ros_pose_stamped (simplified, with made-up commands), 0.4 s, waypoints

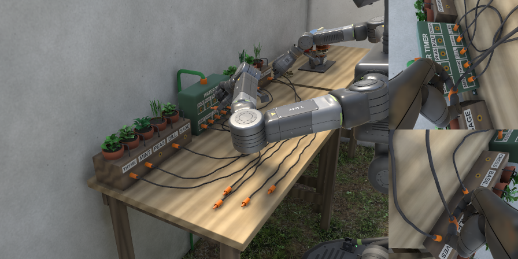R 588 -470 886, 57 -46 -68, 28 89 -36, 3, tips 17 33 106, 18 58 108, 7 45 63, -10 43 57, -22 42 51. L 575 127 937, 57 32 -75, -42 91 7, 3, tips 18 -34 106, 18 -58 109, 6 -45 62, -10 -43 56, -22 -42 51. Base. Camera -141 1270 1524, 53 -73 -44, -83 -56 -6
right_pose: {position: {x: 0.5883, y: -0.4697, z: 0.8856}, orientation: {x: 0.072, y: 0.914, z: -0.225, w: 0.329}}
right_gripper: {position: 0.0032}
right_thumb: {thumb_x: 0.0174, thumb_y: 0.0334, thumb_z: 0.1063}
right_index: {index_x: 0.0183, index_y: 0.0582, index_z: 0.1079}
right_middle: {middle_x: 0.0067, middle_y: 0.0451, middle_z: 0.0632}
right_ring: {ring_x: -0.0099, ring_y: 0.0431, ring_z: 0.0566}
right_little: {little_x: -0.0219, little_y: 0.0418, little_z: 0.0509}
left_pose: {position: {x: 0.5753, y: 0.1266, z: 0.9370}, orientation: {x: -0.188, y: 0.917, z: 0.107, w: 0.334}}
left_gripper: {position: 0.0028}
left_thumb: {thumb_x: 0.0176, thumb_y: -0.0336, thumb_z: 0.1064}
left_index: {index_x: 0.0182, index_y: -0.0581, index_z: 0.1086}
left_middle: {middle_x: 0.0061, middle_y: -0.0448, middle_z: 0.0625}
left_ring: {ring_x: -0.0098, ring_y: -0.0433, ring_z: 0.0559}
left_little: {little_x: -0.0218, little_y: -0.0420, little_z: 0.0512}
base: {forward: 0.0000, left: 0.0000, turn_left: 0.000}

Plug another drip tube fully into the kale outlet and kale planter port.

right_pose: {position: {x: 0.5971, y: -0.4598, z: 0.8875}, orientation: {x: -0.014, y: 0.918, z: -0.215, w: 0.332}}
right_gripper: {position: 0.0000}
right_thumb: {thumb_x: 0.0169, thumb_y: 0.0363, thumb_z: 0.1045}
right_index: {index_x: 0.0193, index_y: 0.0531, index_z: 0.1049}
right_middle: {middle_x: 0.0067, middle_y: 0.0451, middle_z: 0.0633}
right_ring: {ring_x: -0.0099, ring_y: 0.0431, ring_z: 0.0567}
right_little: {little_x: -0.0214, little_y: 0.0411, little_z: 0.0511}
left_pose: {position: {x: 0.5935, y: 0.0286, z: 0.9511}, orientation: {x: -0.068, y: 0.936, z: 0.067, w: 0.340}}
left_gripper: {position: 0.0000}
left_thumb: {thumb_x: 0.0186, thumb_y: -0.0416, thumb_z: 0.1024}
left_index: {index_x: 0.0202, index_y: -0.0491, index_z: 0.1036}
left_middle: {middle_x: 0.0061, middle_y: -0.0448, middle_z: 0.0624}
left_ring: {ring_x: -0.0099, ring_y: -0.0435, ring_z: 0.0555}
left_little: {little_x: -0.0215, little_y: -0.0420, little_z: 0.0513}
base: {forward: 0.0001, left: 0.0000, turn_left: 0.000}
